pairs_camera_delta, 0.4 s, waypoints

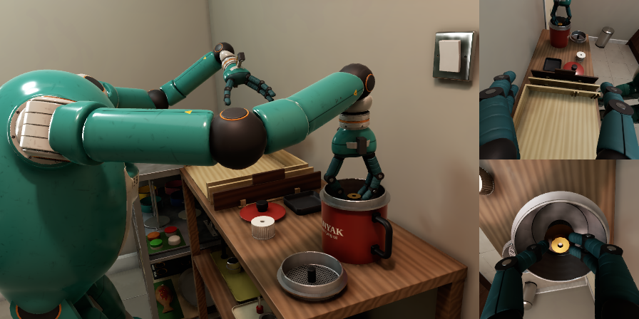R 240 73 848, 8 95 31, 99 -11 10, 30, tips 0 -24 145, 12 23 146, -12 23 146. L 31 -189 1244, 36 75 -56, -91 17 -37, 126, tips 0 75 145, 12 -74 147, -12 -74 147. Camera 479, -7 -95 -31

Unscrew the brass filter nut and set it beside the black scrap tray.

R: position x=+1 y=+0 z=+2 rotation rx=+3.8 ry=+49.4 rz=+16.1 grip=+1 thumb thumb_x=+0 thumb_y=+0 thumb_z=+0 index index_x=+0 index_y=+0 index_z=+0 middle middle_x=+0 middle_y=+0 middle_z=+0 | L: position x=+0 y=+0 z=+0 rotation rx=+0.0 ry=-0.1 rz=-0.1
